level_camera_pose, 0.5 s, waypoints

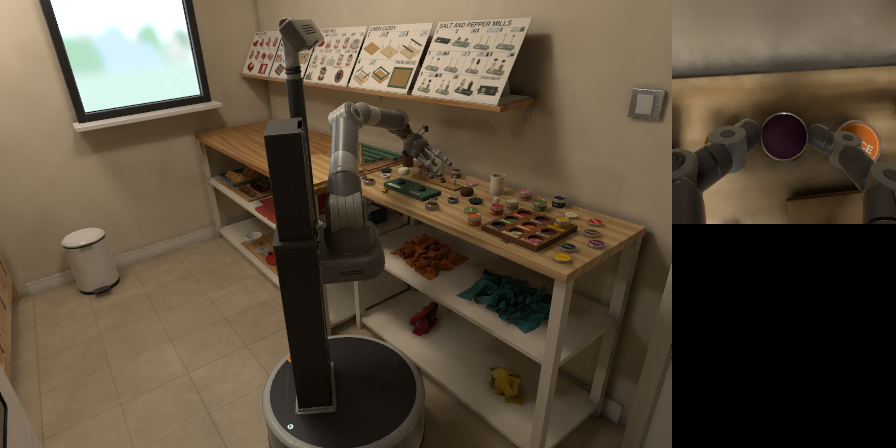R 376 639 1958, 55 80 25, 44 -2 -90, 38, tips 0 -32 176, 30 121 160, 0 29 178, -30 121 160. Base. Camera 675, -3 42 91, 100 8 0
R594660740555580525544498410038t500500500i500500500m500500500r500500500 B500500500

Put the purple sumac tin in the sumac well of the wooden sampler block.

R594658740555580525544498410023t500521494i500485511m500470489r500485511
